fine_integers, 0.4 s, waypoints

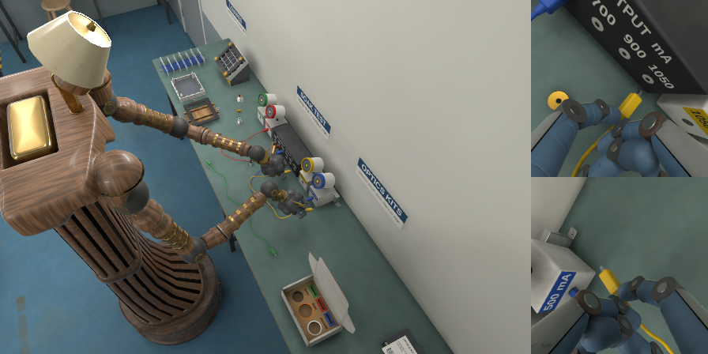R 773 -224 85, 58 -15 -80, -77 20 -60, 0, tips 0 19 152, 11 0 176, 0 -23 109, -10 0 175. L 797 48 50, 52 1 -85, 85 2 52, 0, tips 0 -19 149, 10 0 175, 0 24 109, -10 -1 175. Base. Camera 208 -1045 1688, 24 54 -80, 90 -43 -2
77252,-22447,8506,-16244,21076,-7035,0,0,1894,15217,1058,-7,17557,-2,-2339,10894,-1022,21,17463,79719,4810,4953,18912,19382,5446,0,0,-1866,14943,1049,-35,17461,1,2431,10873,-1049,-147,17489,0,0,0

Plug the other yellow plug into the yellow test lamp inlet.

77244,-22442,8523,-16242,21075,-7029,0,0,2394,14644,241,-4,17042,-2,-2573,11345,-154,17,16904,81135,5016,5028,18901,19377,5450,0,0,-2365,14408,300,-64,16969,2,2555,11290,-129,-165,16925,3,-26,-3
